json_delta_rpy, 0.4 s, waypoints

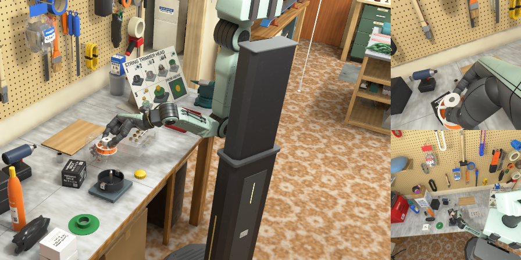R 172 485 211, 2 76 -65, 100 -3 0, 16, tips 20 32 148, 20 80 150, 8 54 76, -13 51 67. Base. Camera -1136 1157 1128, 66 -56 -50, -60 -80 10

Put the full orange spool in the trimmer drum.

{"arm": {"position": {"x": -47.0, "y": 5.5, "z": -60.1}, "rotation": {"roll": 0.0, "pitch": 0.5, "yaw": 2.4}, "grip": 0.01, "thumb": {"thumb_x": 2.0, "thumb_y": 17.1, "thumb_z": -4.2}, "index": {"index_x": 2.1, "index_y": -16.9, "index_z": -4.8}, "middle": {"middle_x": 0.0, "middle_y": -0.8, "middle_z": -0.3}, "ring": {"ring_x": 0.0, "ring_y": -0.4, "ring_z": 0.2}}, "base": {"forward": 0.1, "left": 0.0, "turn_left": 0.0}}
